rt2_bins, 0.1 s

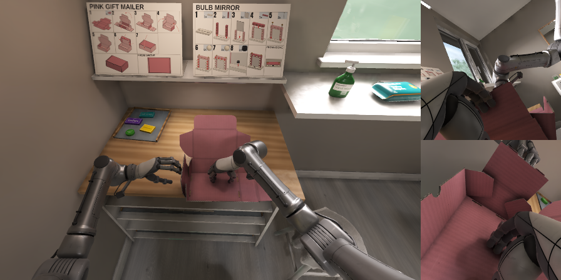R 595 -31 778, 0 0 -100, 13 99 1, 53, tips 13 18 133, 24 89 135, 6 86 135, -11 87 131. L 555 170 858, 7 -79 -60, -23 58 -78, 60, tips 12 -13 134, 25 -89 135, 7 -89 135, -11 -89 132. Base. Head 2 45. Camera 134 5 1492, 71 3 -70, 4 -100 0

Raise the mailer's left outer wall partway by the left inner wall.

0 128 128 128 128 128 128 123 128 128 128 128 128 128 128 128 128 128 128 128 131 119 129 129 124 126 106 128 128 128 128 128 128 128 128 128 128 128 128 128 128 128 128 128
